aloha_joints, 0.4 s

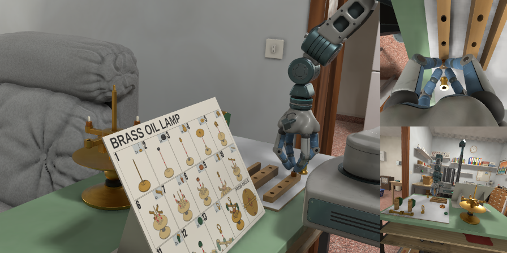R joints 102 -105 13 136 0 31 47, 296 -148 59, 0 0 -100, 71 -70 0, 16, tips 0 -19 156, 17 0 155, 0 17 156, -17 0 155. Torso joints 589. Base. Camera -136 1074 498, 52 -81 -26, -84 -55 4
[1.778, -1.833, 0.226, 2.377, 0.001, 0.542, 0.828, 0.10, 0.000, -0.019, 0.156, 0.017, 0.000, 0.155, 0.000, 0.017, 0.156, -0.017, 0.000, 0.155, 0.589, 0.000, 0.000, 0.000]

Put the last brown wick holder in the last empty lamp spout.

[1.799, -1.850, 0.287, 2.370, 0.001, 0.485, 0.823, 0.14, 0.000, -0.020, 0.157, 0.021, 0.000, 0.158, 0.000, 0.021, 0.157, -0.020, 0.000, 0.157, 0.588, 0.000, 0.000, 0.000]
